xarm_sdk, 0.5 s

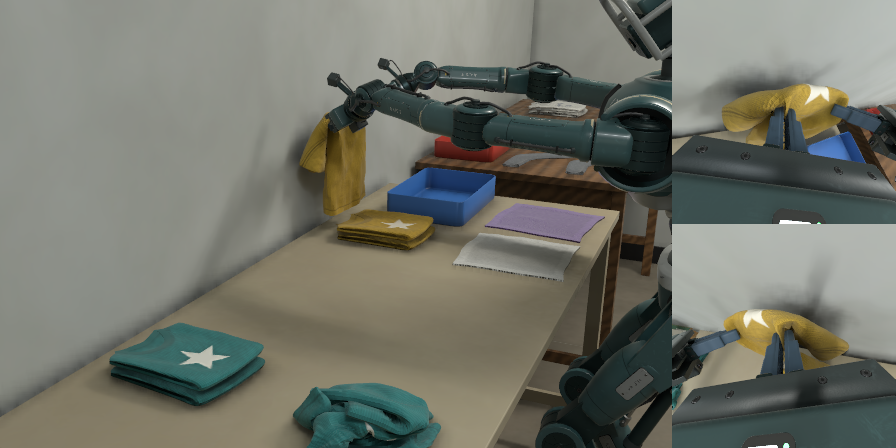R 777 -111 292, 69 55 -47, 46 -83 -31, 5. L 777 13 289, 70 -54 -46, -45 -84 31, 4. Base. Camera -100 1839 676, 41 -86 -30, -90 -43 0
right.set_servo_cartesian([777.3, -111.1, 292.1, -146.7, -56.2, 0.3])
right.set_gripper_position(36)
left.set_servo_cartesian([776.9, 13.5, 289.0, 146.5, -56.2, 0.9])
left.set_gripper_position(31)
base.move(0.0, 0.0, 0.0)

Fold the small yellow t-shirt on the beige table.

right.set_servo_cartesian([743.5, -111.9, 264.8, -147.4, -50.6, 0.4])
right.set_gripper_position(0)
left.set_servo_cartesian([744.0, 13.5, 262.1, 147.0, -50.5, 0.7])
left.set_gripper_position(0)
base.move(0.0, 0.1, 0.0)
